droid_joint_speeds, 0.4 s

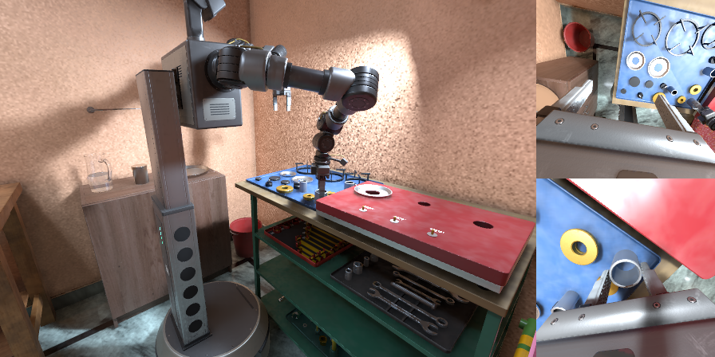R joints 79 43 -115 110 -62 -19 14, 420 -302 66, 0 0 -100, -64 -77 0, 52. L joints 120 17 -119 84 -74 30 154, 585 186 392, 0 0 -100, 0 -100 0, 110. Torso joints 888. Base. Camera -308 -989 436, 53 79 -30, 83 -56 -2

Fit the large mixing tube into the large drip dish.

[0.43, 0.21, 0.08, 0.06, -0.27, 0.40, -0.09, 0.61, -0.01, -0.01, 0.00, -0.01, 0.00, 0.00, 0.00, 0.00, 0.002, 0.000, 0.000, 0.000]
